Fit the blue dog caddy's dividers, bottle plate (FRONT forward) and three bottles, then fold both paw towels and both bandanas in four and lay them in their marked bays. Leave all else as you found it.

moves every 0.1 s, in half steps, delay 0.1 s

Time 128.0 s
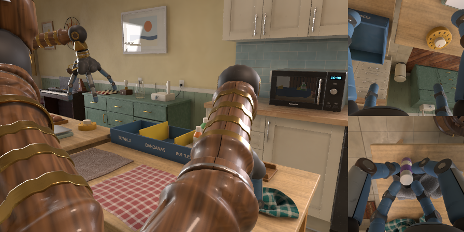C513 R526582366493599490487509599038t500472679i529500680m500529679r471500679e489542282 L398541570510597524408518465195t500610679i610500679m500390679r390500679e288490541

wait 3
Rt500501500i499500500m500499500r501500500
Rt500505500i495500500m500495500r505500500
hold
Rt500505500i495500500m500495500r505500500
Rt500505500i495500500m500495500r505500500
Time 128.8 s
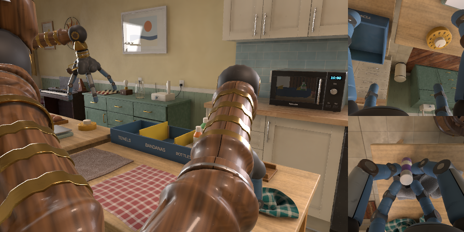C513 R526582366493599490487509599030t500476679i526500679m500525679r474500679e489542282 L398541570510597524408518465195t500610679i610500679m500390679r390500679e288490541

Rt500505500i495500500m500495500r505500500
Rt500505500i495500500m500495500r505500500
Rt500501500i494500500m500497500r506500500
Ri499500499m500500499r506500499
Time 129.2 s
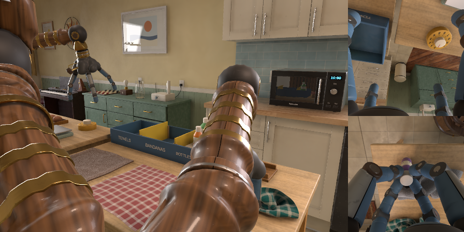C513 R526582366493599490487509599021t500481680i521500680m500521680r480500679e489542282 L398541570510597524408518465195t500610679i610500679m500390679r390500679e288490541

Rt500505497i493500496m500493496r506500496
Rt500511495i487500492m500486493r512500493
Rt500512494i483500491m500484492r514500492
Rt500510495i486500492m500487493r512500493
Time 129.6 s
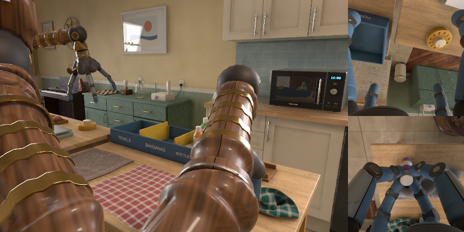C513 R526582366493599490487509599019t500482679i520500679m500520679r481500679e489542282 L398541570510597524408518465195t500610679i610500679m500390679r390500679e288490541

Rt500509495i486500493
Ri487500493
hold
hold
